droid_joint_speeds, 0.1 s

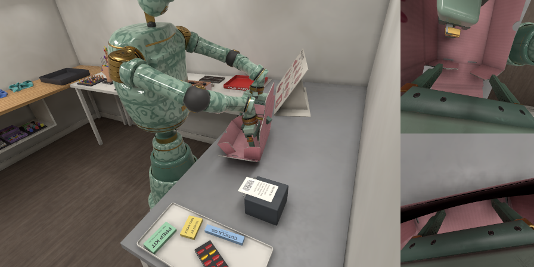R joints 78 8 -108 72 84 -73 97, 513 -27 17, 21 -1 -98, -1 -100 1, 106. L joints 64 29 -73 89 105 -106 -7, 464 117 91, -12 -13 -98, -99 11 10, 110. Torso joints 346. Base. Camera 691 -937 671, -39 76 -52, 92 38 -13

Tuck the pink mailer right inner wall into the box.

[0.01, 0.00, 0.00, 0.02, 0.00, -0.01, 0.02, 0.02, -0.06, 0.01, 0.06, 0.06, -0.34, 0.22, 0.05, 0.03, 0.000, 0.000, 0.000, 0.00]
